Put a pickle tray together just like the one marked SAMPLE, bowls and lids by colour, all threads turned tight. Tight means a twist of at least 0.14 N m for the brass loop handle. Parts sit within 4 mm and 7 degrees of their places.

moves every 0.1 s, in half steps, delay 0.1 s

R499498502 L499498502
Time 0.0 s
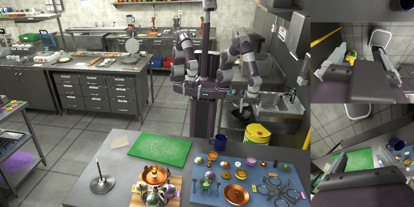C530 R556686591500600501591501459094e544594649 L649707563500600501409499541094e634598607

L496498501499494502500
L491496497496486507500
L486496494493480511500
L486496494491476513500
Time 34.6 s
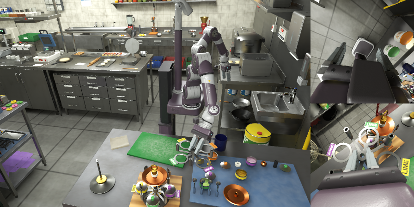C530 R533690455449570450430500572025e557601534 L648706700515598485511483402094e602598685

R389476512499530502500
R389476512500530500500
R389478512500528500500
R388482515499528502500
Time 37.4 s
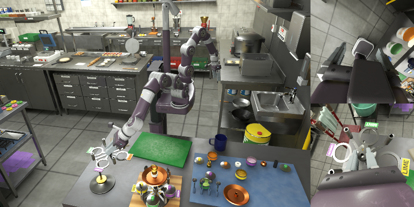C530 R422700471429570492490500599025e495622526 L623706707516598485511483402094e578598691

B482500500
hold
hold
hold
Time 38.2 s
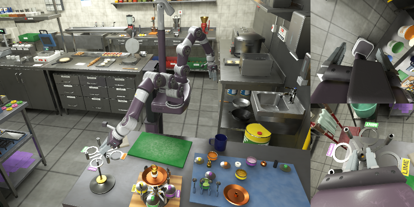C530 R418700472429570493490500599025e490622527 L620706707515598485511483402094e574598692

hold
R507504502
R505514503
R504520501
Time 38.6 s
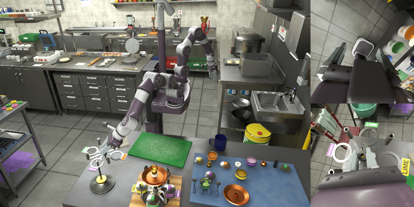C530 R419702472429570493490500599025e490623526 L620706707515598485511483402094e574598692

R504520499
R504512501
R505502503501500502500
hold
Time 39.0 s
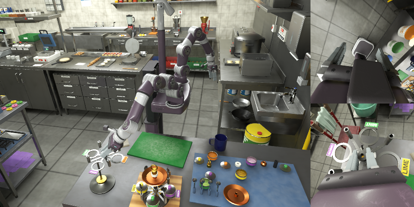C530 R419706472428569493490500599025e490625525 L620706707515598485511483402094e574598692

hold
hold
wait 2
R503494503
hold
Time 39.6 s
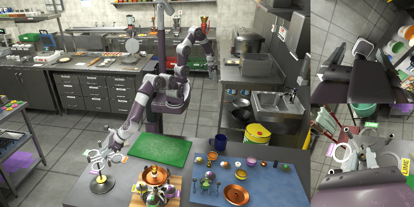C530 R420706472428569493490500599025e490625525 L620706707515598485511483402094e574598692

hold
hold
R490496501
R477496499
R464500498
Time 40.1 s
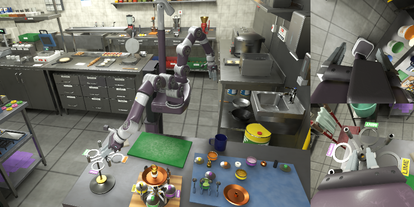C530 R418706472428569493490500600025e489626525 L620706707515598485511483402094e574598692

R457500496
R464502498
R477502499
R485502500
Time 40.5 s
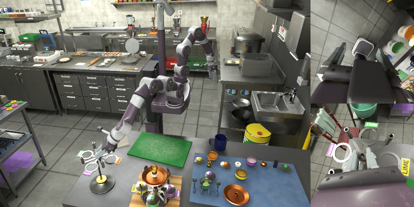C530 R410707471429570493490500599025e484631524 L620706707515598485511483402094e574598692

R492500500
R499504502
R502508501
R502510501
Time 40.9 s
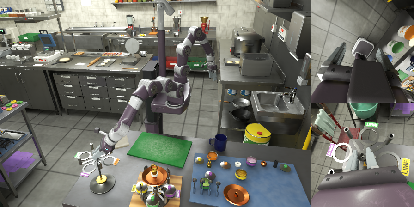C530 R408709471428569493490500599025e483633524 L620706707515598485511483402094e574598692

R502508501
hold
hold
hold
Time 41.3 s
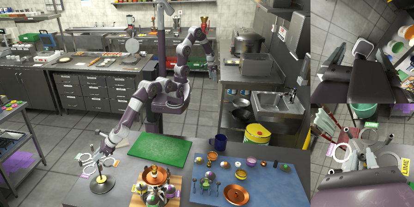C530 R408711470428569493490500599025e483634523 L620706707515598485511483402094e574598692

hold
R503502503
R502508501
R502510501
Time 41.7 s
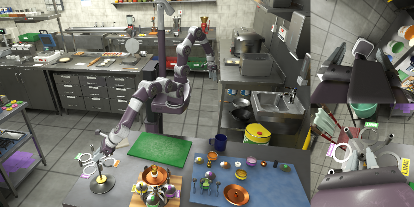C530 R408712471428569493490500600025e483635523 L620706707515598485511483402094e574598692

R502508501
hold
hold
hold
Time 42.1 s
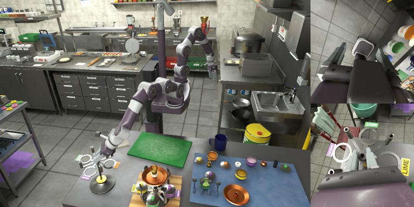C530 R408714470428569493490500599025e483636523 L620706707515598485511483402094e574598692

hold
R503516503
R503538503
R502556501
R502564501
